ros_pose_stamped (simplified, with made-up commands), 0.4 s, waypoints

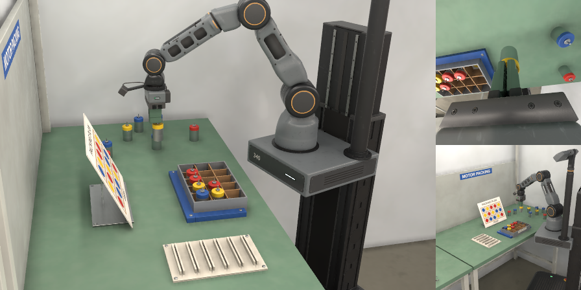R 461 -237 169, 0 -1 -100, -32 -95 1, 2. Base. Camera 1177 1202 770, -51 -76 -40, -84 54 3
pose: {position: {x: 0.4613, y: -0.2371, z: 0.1688}, orientation: {x: 0.987, y: -0.160, z: 0.002, w: 0.004}}
gripper: {position: 0.0025}
base: {forward: 0.0000, left: 0.0000, turn_left: 0.000}

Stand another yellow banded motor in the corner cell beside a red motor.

pose: {position: {x: 0.4354, y: -0.1014, z: 0.1577}, orientation: {x: 0.987, y: -0.160, z: 0.000, w: 0.002}}
gripper: {position: 0.0001}
